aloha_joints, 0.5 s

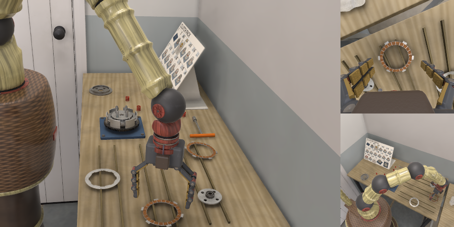R joints 39 38 29 72 1 41 64, 553 -413 868, 0 2 -100, -97 23 1, 126. Torso joints 279. Base. Camera 469 -1273 1544, 10 89 -44, 100 -8 6
[0.674, 0.666, 0.510, 1.248, 0.018, 0.724, 1.114, 0.95, 0.279, 0.000, 0.000, 0.000]

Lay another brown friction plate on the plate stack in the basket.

[0.681, 0.686, 0.503, 1.227, 0.008, 0.730, 1.150, 0.95, 0.279, 0.000, 0.000, 0.000]
